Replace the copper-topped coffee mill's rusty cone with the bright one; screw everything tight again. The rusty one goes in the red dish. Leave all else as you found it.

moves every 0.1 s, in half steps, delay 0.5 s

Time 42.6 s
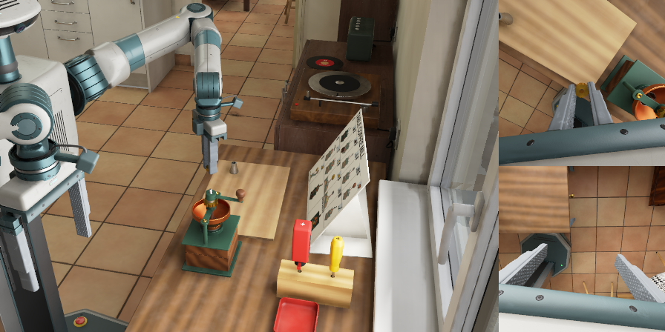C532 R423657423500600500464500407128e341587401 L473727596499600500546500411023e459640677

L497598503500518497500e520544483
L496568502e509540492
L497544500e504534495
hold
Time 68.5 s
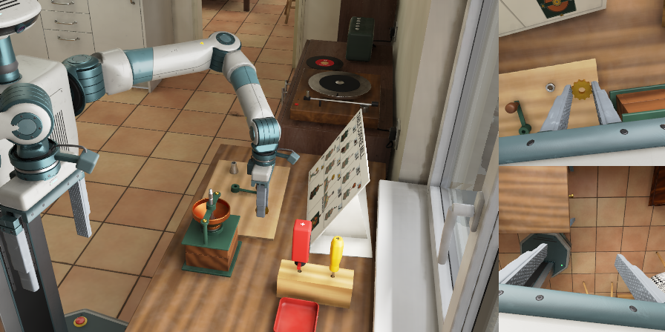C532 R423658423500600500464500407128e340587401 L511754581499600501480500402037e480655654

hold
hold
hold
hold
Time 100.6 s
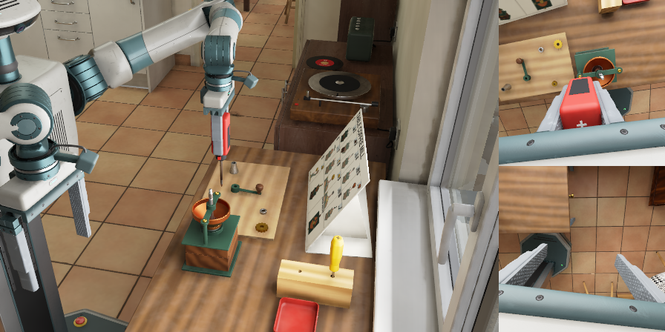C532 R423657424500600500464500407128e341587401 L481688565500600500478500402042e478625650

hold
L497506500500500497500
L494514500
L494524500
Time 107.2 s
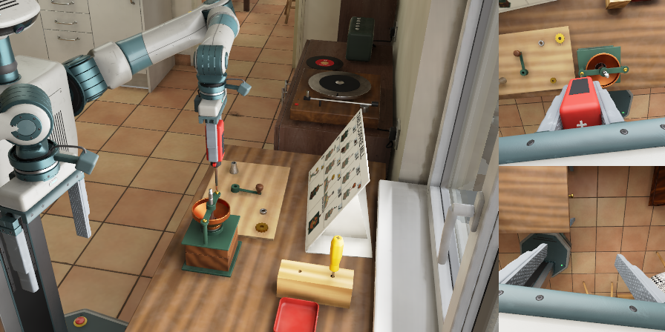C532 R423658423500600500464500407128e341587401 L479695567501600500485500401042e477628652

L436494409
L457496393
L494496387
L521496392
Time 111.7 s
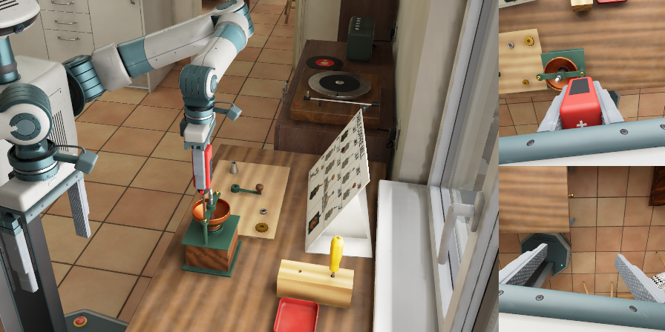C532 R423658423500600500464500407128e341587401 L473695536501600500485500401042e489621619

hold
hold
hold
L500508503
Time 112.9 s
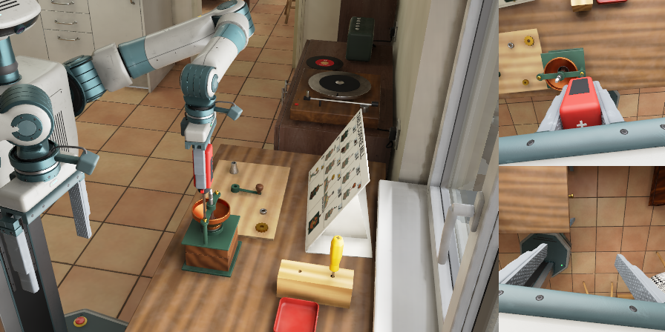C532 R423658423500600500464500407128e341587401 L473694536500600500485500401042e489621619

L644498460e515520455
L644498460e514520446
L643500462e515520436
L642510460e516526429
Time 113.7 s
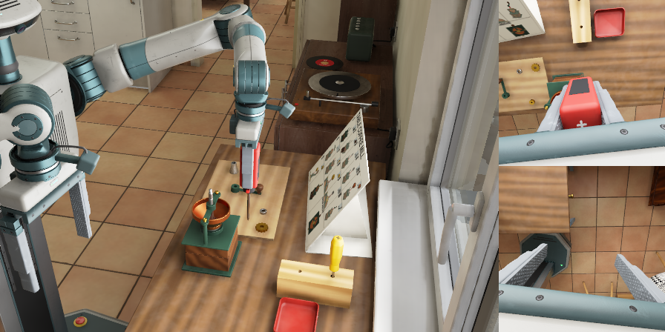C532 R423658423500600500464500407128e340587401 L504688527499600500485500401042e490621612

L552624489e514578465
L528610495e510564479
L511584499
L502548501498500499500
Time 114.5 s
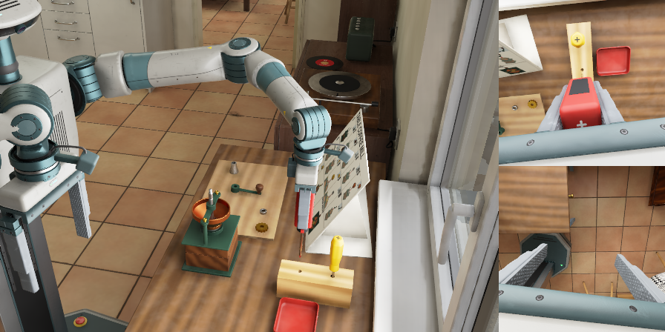C532 R423658423500600500464500407128e340587401 L535713519500600500485500401042e495638595

hold
L496504502500506500500
L496512502498512499500
L496528502498514499500
L497540503
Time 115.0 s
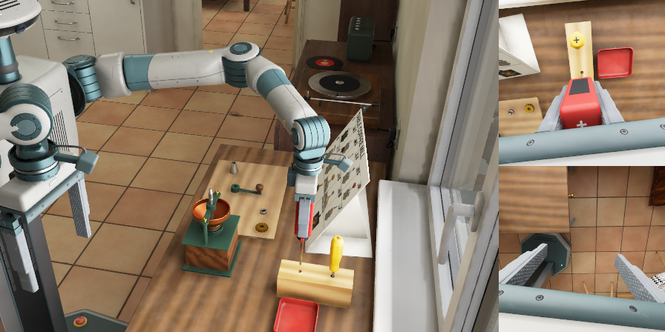C532 R423658423500600500464500407128e340587401 L535718519500600500485500401042e496641594

L497558503500504500500
L497568503
L497572503
L499568502
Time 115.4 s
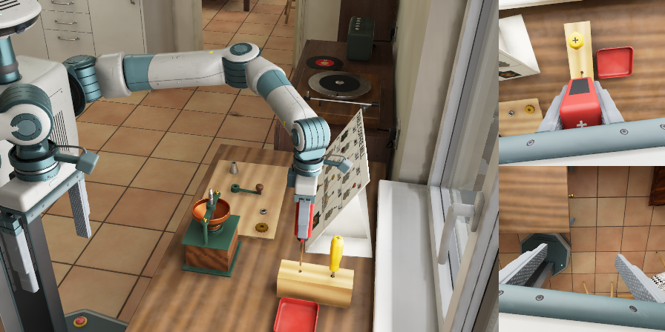C532 R423658423500600500464500407128e340587401 L535719518500600500483500402042e496641594

L499552502
L499536502
L496518502
hold
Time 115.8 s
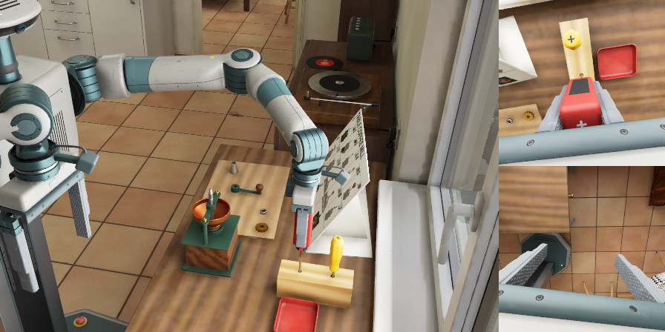C532 R423658423500600500464500407128e340587401 L534727519500600500479500402042e496646594

hold
hold
L499498502500500500540
L499498502500500500540
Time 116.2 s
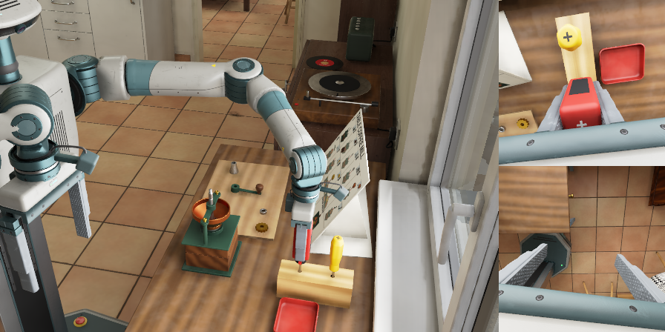C532 R423658423500600500464500407128e340587401 L534737519500600500479500402042e496652593

L499498502500500500540
L497500503500500500515
hold
hold
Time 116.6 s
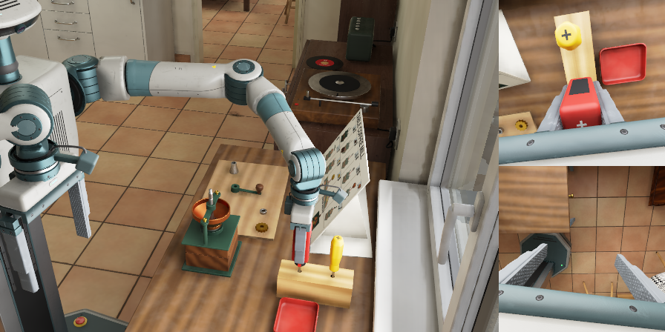C532 R423658423500600500464500407128e340587401 L534739519501600500479500402042e496652594

hold
L499498502
hold
hold
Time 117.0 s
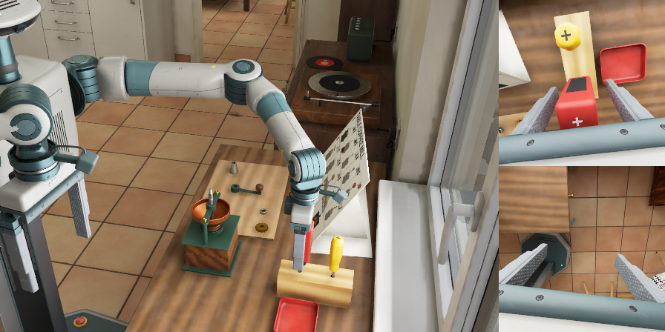C532 R423658423500600500464500407128e340587401 L534738518501600500479500402090e496653593

L499494502
L499478502
L499454502
L499416504
L497382503
L499362502
L493364505
L469396521e492436525
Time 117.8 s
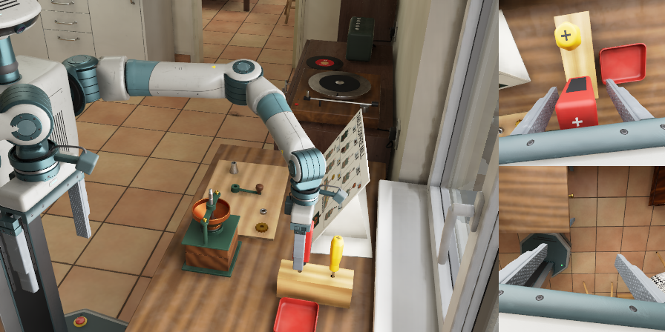C532 R423658423500600500464500407128e340587401 L534738518500600500479500402090e496652593

L439432538e493452552
L411464555
L392482565
L382490570
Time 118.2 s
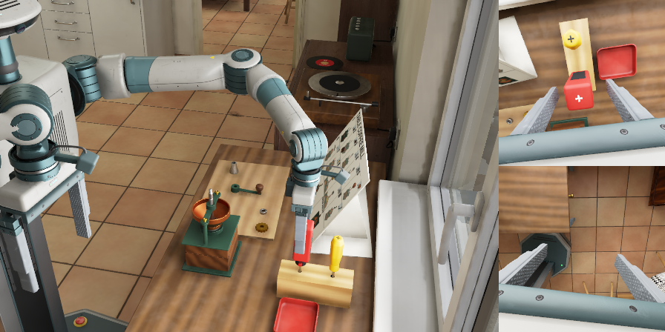C532 R423658423500600500464500407128e340587401 L534722518501600500479500402090e496644595

L379494571500498503460
L378496569500498503460
L378498569500498503460e482490577
L378498569500500503487e480490573
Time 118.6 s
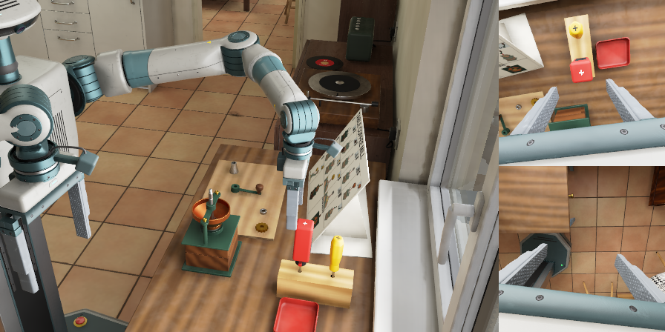C532 R423658423500600500464500407128e340587401 L527709522501600500479500402090e495635602

L378498572e479490568
L379500571
L386502566
L406504554
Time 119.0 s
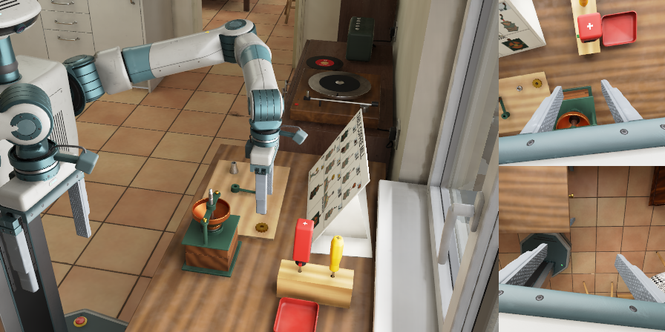C532 R423658423500600500464500407128e340587401 L508707533501600500480500402057e492632617

L432506539
L459504523
hold
hold
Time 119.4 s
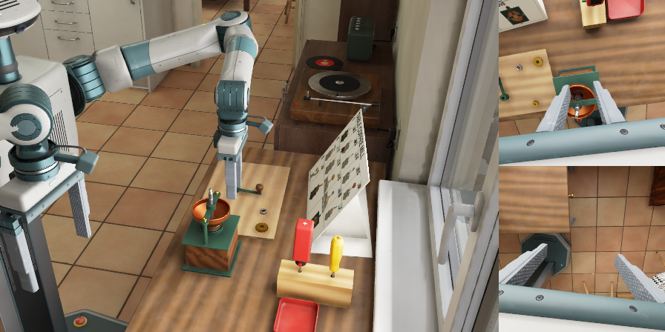C532 R423658423500600500464500407128e340587401 L489707544501600499480500402044e489630629

hold
hold
L497510503
L497524503
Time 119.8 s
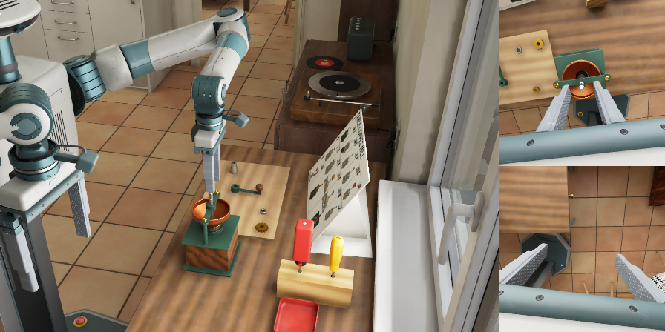C532 R423658423500600500464500407128e341587401 L477708551501600499479500402044e486631636

L497550503
L497570500e511536491
L497576500e511536491
L497568500500500500500e510536488
L499550502e507528495
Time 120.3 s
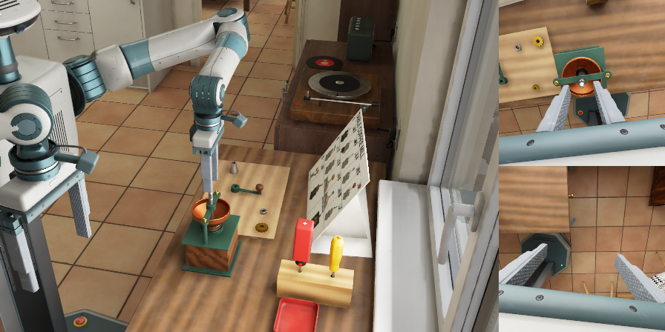C532 R423658423500600500464500407128e341587401 L476708552500600500480500402044e486631636

L499534502
L499518502
hold
hold
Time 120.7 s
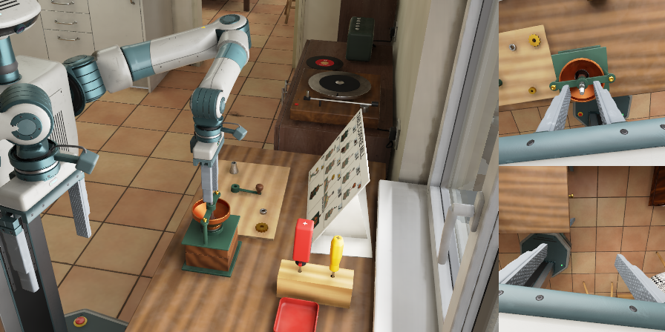C532 R423658423500600500464500407128e341587401 L476718552500600500480500402044e488636635

hold
L497500503500500500470
hold
hold
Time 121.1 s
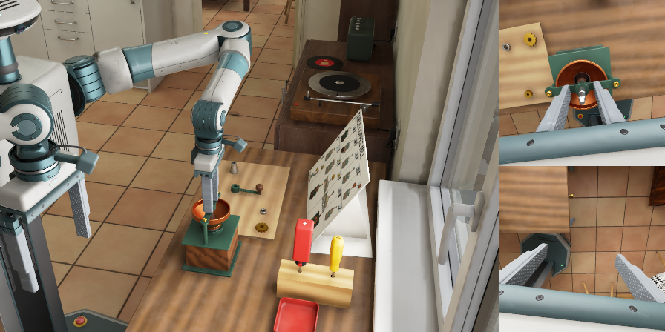C532 R423658423500600500464500407128e340587401 L476725552500600500480500402044e489640634

hold
L499498502
L499494502
L499492502
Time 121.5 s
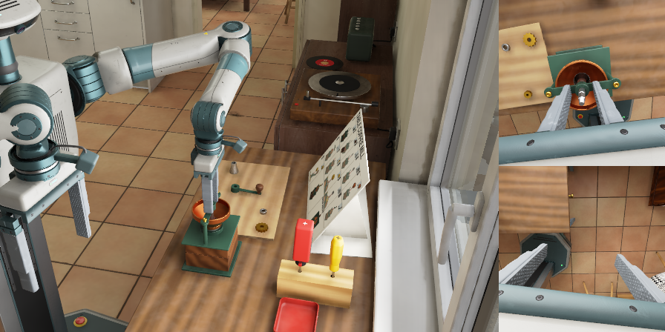C532 R423658423500600500464500407128e340587401 L476725552500600500480500402026e489640634

L499490502
L497490500
L497490500
L499490502
L499490502
L499484502
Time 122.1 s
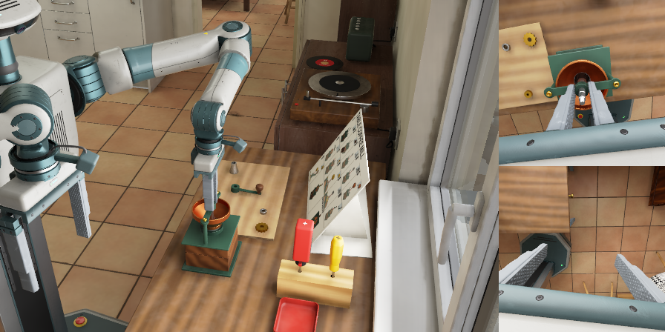C532 R423658423500600500464500407128e341587401 L476725552500600500480500402025e489640634

L499472502
L499458502
L499446502
L499434502
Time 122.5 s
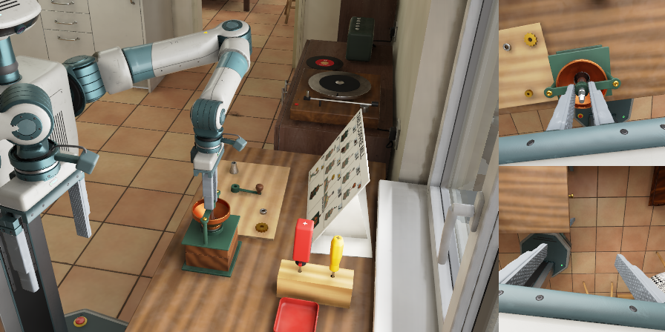C532 R423658423500600500464500407128e340587401 L476724552500600500480500402025e489639634

L499422502
L502422513
L511434530e479468534
L525458560e470488563
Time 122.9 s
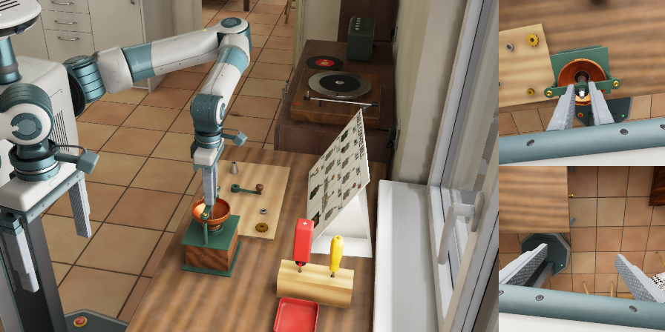C532 R423658423500600500464500407128e340587401 L476719552500600500480500402025e488637635

L538480591e458510593
L549504612e448528611
L554522625e441540613
L554540622e440546604
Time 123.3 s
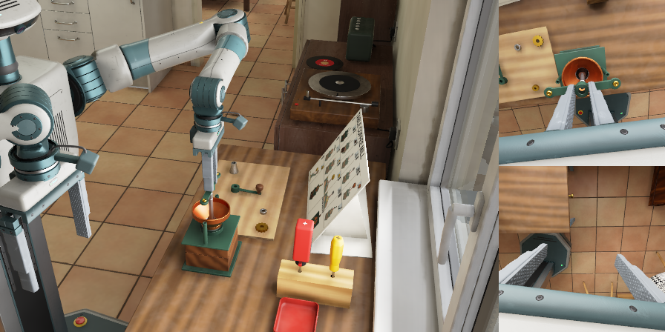C532 R423658423500600500464500407128e340587401 L476708553500600500480500402025e486632636

L551556617e442552593
L544574606e448556577
L540590595e454552563
L533606581
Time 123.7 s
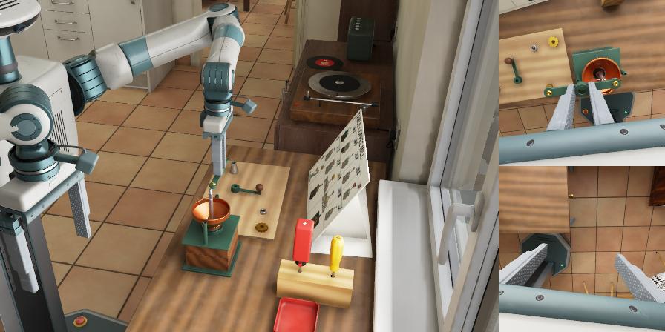C532 R423658423500600500464500407128e340587401 L483705566500600500480500402025e480632649

L528616566
L520624551
L514630539
L509634526e505542497
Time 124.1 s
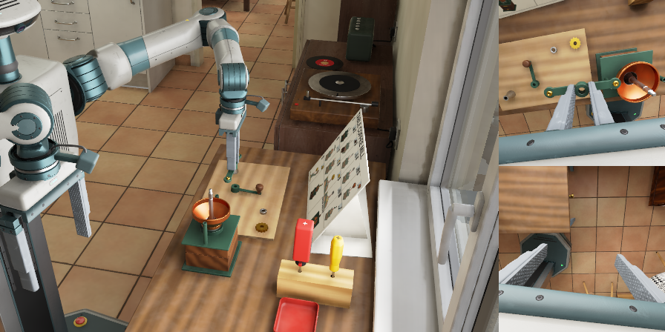C532 R423658423500600500464500407128e341587401 L491714585499600500480500402025e470640665

L506636518e512540489
L502626510
L499606504
L499580502
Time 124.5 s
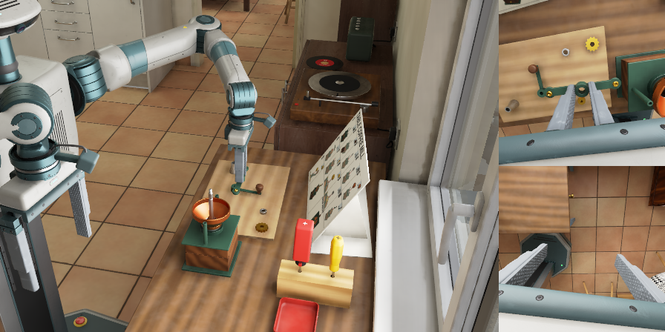C532 R423657424500600500464500407128e341587401 L496734595499600500480500402025e465648672

L497554500
L497530500
hold
L498502499
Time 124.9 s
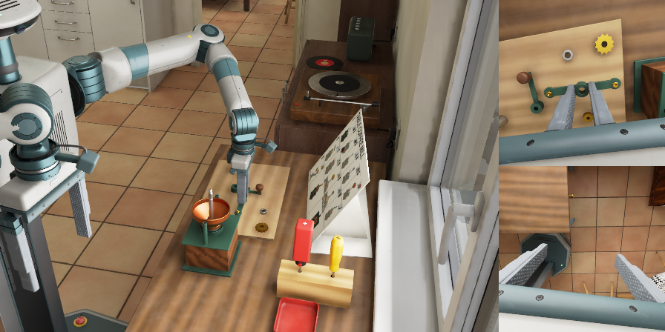C532 R423658423500600500464500407128e341588401 L497755598499600500480500402025e466655671

hold
hold
L498502499500500500519
hold
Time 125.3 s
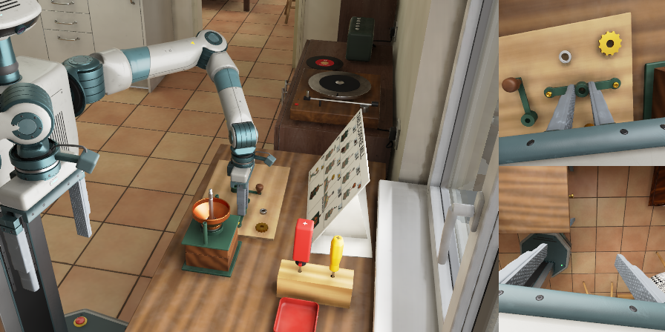C532 R423657423500600500464500407128e341588401 L497765599500600500480500402025e468660669

hold
L499498502
L499496502
L499488502
L497476500
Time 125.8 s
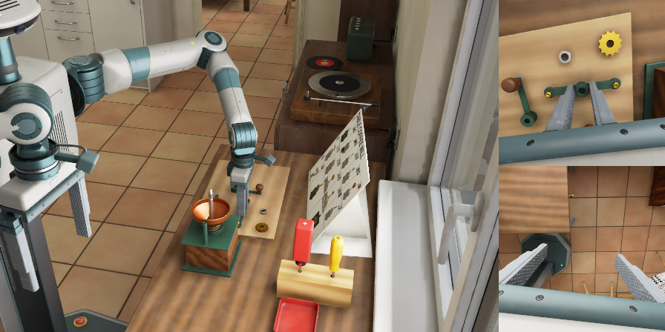C532 R423658423500600500464500407128e341588401 L497765598500600500480500402043e468660669

L498454499
L498430499
L497402497e490464512
L495382493e487458515
L492370485e492452506
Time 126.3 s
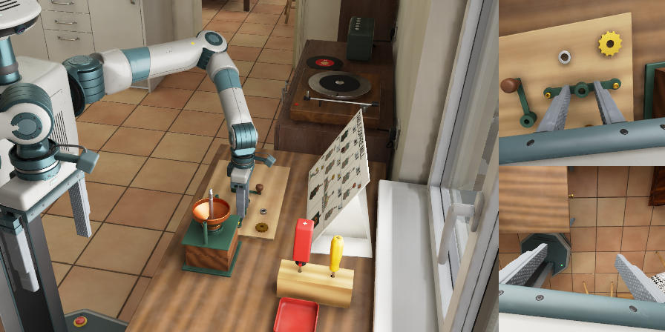C532 R423658423500600500464500407128e341588401 L497765598500600500480500402044e468660669

L487370478
L481372463
L476376451
L469386434
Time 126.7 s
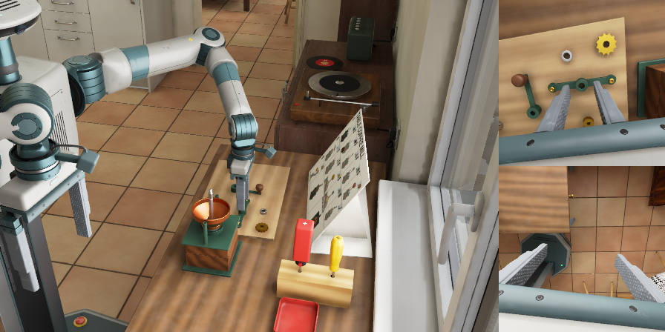C532 R423658423500600500464500407128e341588401 L497756598500600500480500402044e466657671

L461396422e543452447
L456412410e552450429
L452426399e559448416
L449442391e562450406
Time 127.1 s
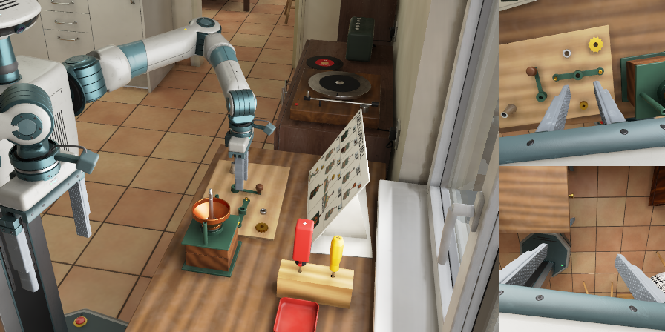C532 R423658423500600500464500407128e341587401 L495735595500600500480500402044e465649673

L445454385499500502480e562454390
L444468384e559458387
L446478388
L454488409
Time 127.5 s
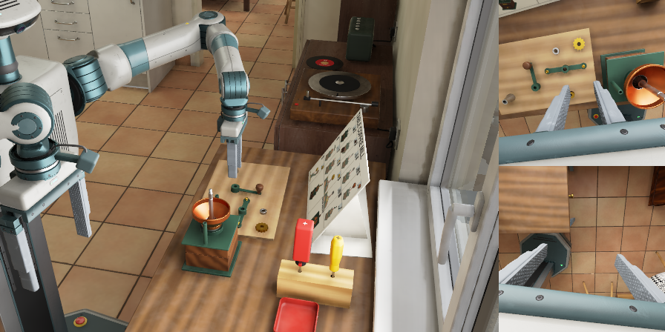C532 R423657423500600500464500407128e341587401 L490718584500600500480500402044e470642666

L465494433
L479498463
hold
L495498496
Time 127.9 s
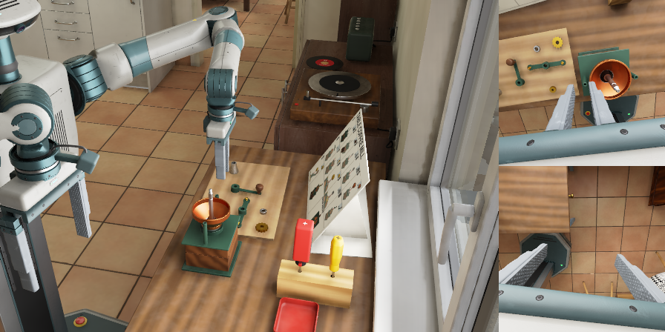C532 R423658423500600500464500407128e341587401 L482710565500600500480500402024e480634650

hold
hold
hold
L499510502
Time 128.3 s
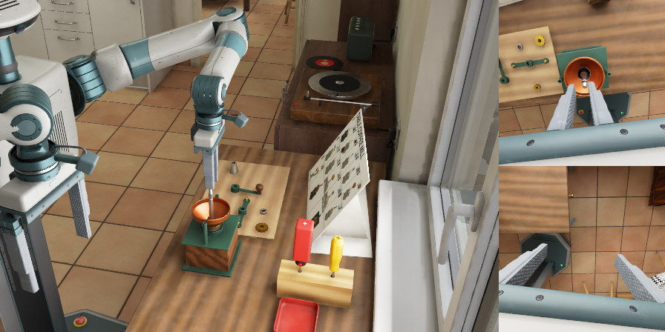C532 R423658423500600500464500407128e341587401 L476708552500600500480500402024e486631636

L499526502
L499554502
L499580502
L499600502501500498500
L499608502e515560489
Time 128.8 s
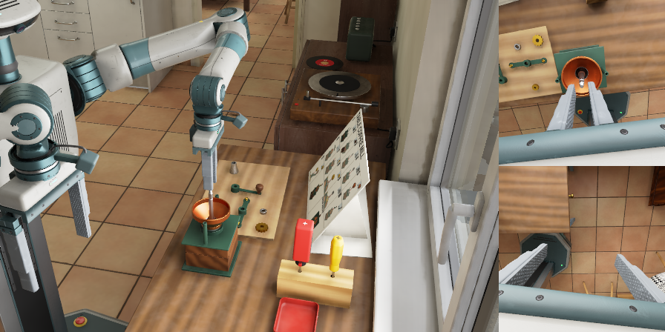C532 R423658423500600500464500407128e341587401 L476708552499600500480500402024e486631636

L499596502e512552489
L499578502e509544489
L497554500e506530492
L496536502
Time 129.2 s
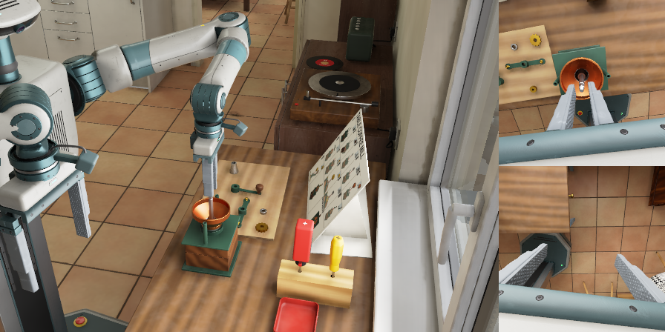C532 R423658423500600500464500407128e341587401 L476715552499600500480500402024e488635635

L499520502
hold
hold
hold
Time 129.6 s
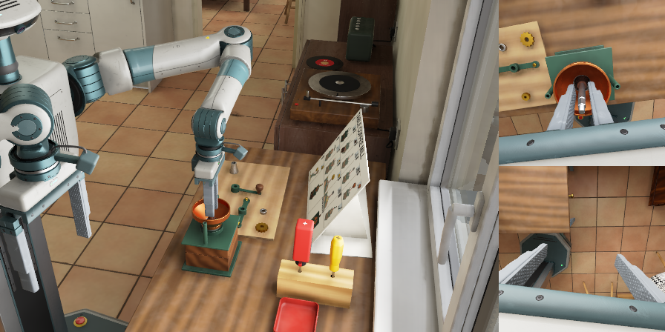C532 R423658423500600500464500407128e340587401 L476731552500600501480501402024e490644633

L499498502500500500488
hold
hold
hold
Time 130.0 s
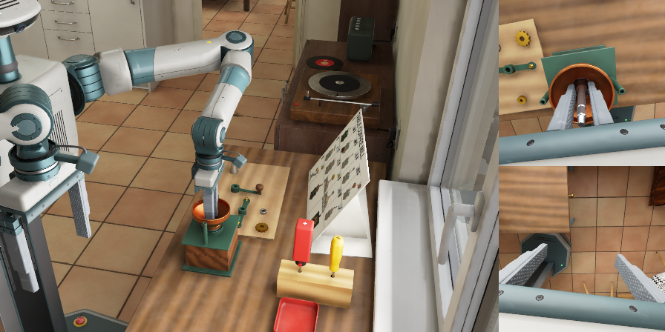C532 R423658423500600500464500407128e341587401 L476736552500600501480501402024e490647632

L499494502
L499486502500500500491
L497468500
L497446500
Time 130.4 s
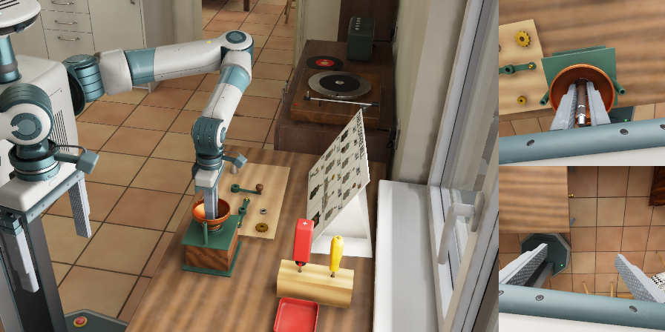C532 R423658423500600500464500407128e341587401 L476736552500600501480501402019e490647632

L497422500
L497402503
L499390502e487436512
L499386502e485432511
L497388500
